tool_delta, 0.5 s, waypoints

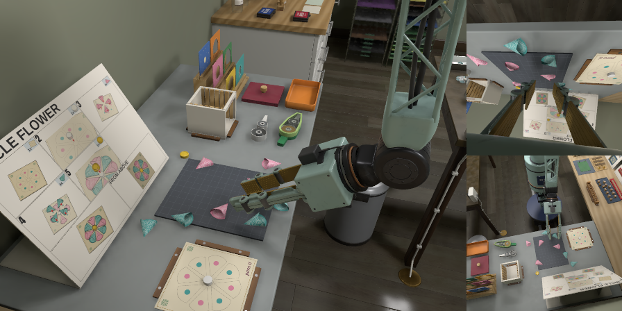R 35 593 610, -74 59 33, -42 -2 -91, 50. Camera 666, 0 62 78, 100 -1 0

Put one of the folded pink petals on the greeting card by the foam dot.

R501407498546499530500
